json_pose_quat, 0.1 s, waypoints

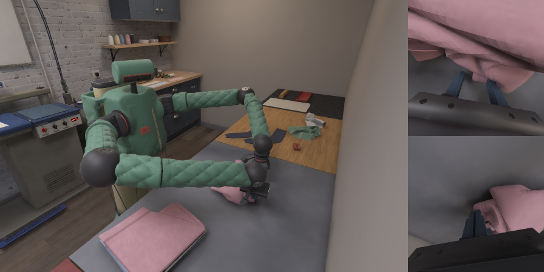R 859 -109 55, -6 46 -88, -99 -13 0, 2. L 824 44 27, -1 0 -100, -51 86 1, 50. Base. Camera 1043 -835 709, -46 76 -45, 85 52 0
{"right": {"position": [0.859, -0.109, 0.055], "rotation": [0.160, -0.730, 0.639, 0.181], "gripper": 0.002}, "left": {"position": [0.824, 0.044, 0.027], "rotation": [0.002, 0.264, -0.965, -0.002], "gripper": 0.050}, "base": [0.000, 0.000, 0.000]}

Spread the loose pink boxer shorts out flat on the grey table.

{"right": {"position": [0.859, -0.109, 0.056], "rotation": [0.158, -0.730, 0.639, 0.181], "gripper": 0.001}, "left": {"position": [0.824, 0.044, 0.023]}}
